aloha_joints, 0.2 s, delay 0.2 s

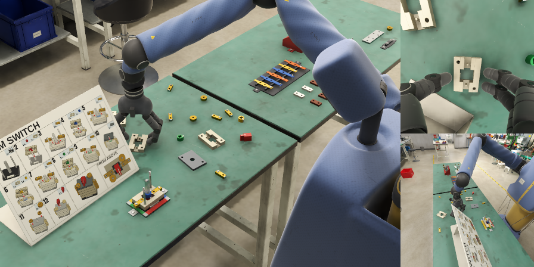R joints 117 7 -126 86 -59 29 -51, 838 45 29, 0 0 -100, -77 -64 0, 60, tips 0 -42 168, 15 41 169, -15 41 169. Torso joints 559. Base. Camera -404 939 1236, 57 -54 -62, -69 -72 0
[2.048, 0.122, -2.206, 1.505, -1.029, 0.505, -0.896, 0.39, 0.000, -0.042, 0.168, 0.015, 0.041, 0.169, -0.015, 0.041, 0.169, 0.559, 0.000, 0.000, 0.000]

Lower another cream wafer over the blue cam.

[2.039, 0.121, -2.207, 1.506, -1.026, 0.495, -0.893, 0.40, 0.000, -0.042, 0.167, 0.015, 0.041, 0.169, -0.015, 0.041, 0.169, 0.559, 0.000, 0.000, 0.000]
